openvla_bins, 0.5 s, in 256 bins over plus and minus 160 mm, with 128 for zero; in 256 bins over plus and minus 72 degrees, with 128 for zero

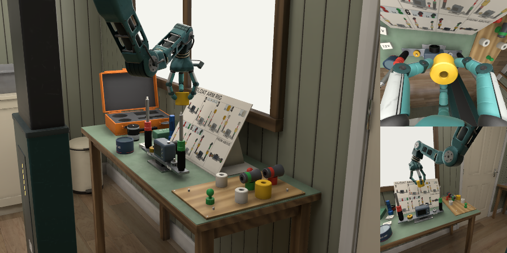R -32 -119 1781, 1 99 10, 7 10 -99, 49, tips 0 -33 152, 29 17 152, -28 16 152. Base. Camera 635, 0 -96 -27

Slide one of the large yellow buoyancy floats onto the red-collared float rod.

56 96 173 138 126 128 59 128 128 128 128 128 128 128 128 128 128 128 128
